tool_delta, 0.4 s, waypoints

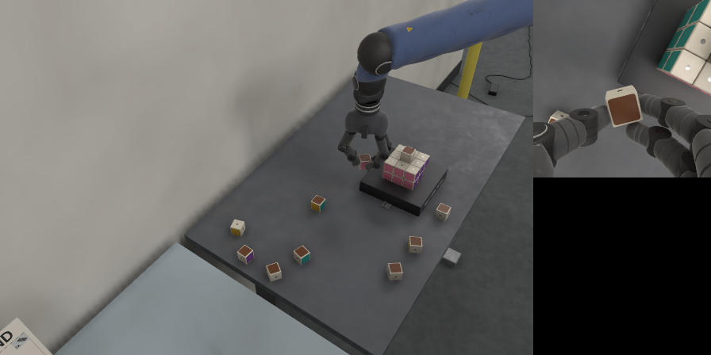R 201 871 943, 2 100 2, 96 -2 -27, 19, tips 0 -22 176, 15 25 179, -15 15 176. Base. Camera 1013, -6 70 72, 100 8 0

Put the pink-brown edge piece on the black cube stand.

R523578489496501567485t500507498i500489497m500500500 B500500500
